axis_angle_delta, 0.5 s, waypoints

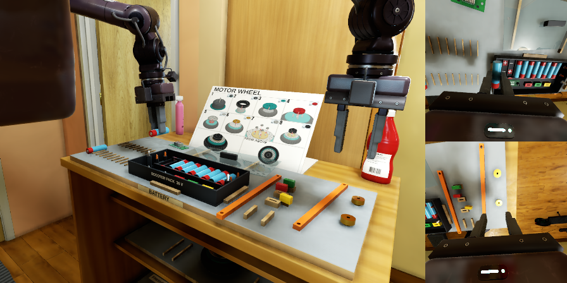R 473 -351 157, 0 0 -100, 0 -100 0, 40. L 476 140 114, 0 -15 -99, 1 -99 15, 17. Base. Camera -25 -410 280, 78 57 -26, 59 -80 3

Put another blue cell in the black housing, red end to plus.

right position: 0.1 0.0 0.0; rotation: -0.73 0.66 -0.18 0.4
left position: -1.5 -6.6 -5.0; rotation: -1.00 0.00 0.02 3.4; gripper: 0.0
base: 0.0 0.0 0.0
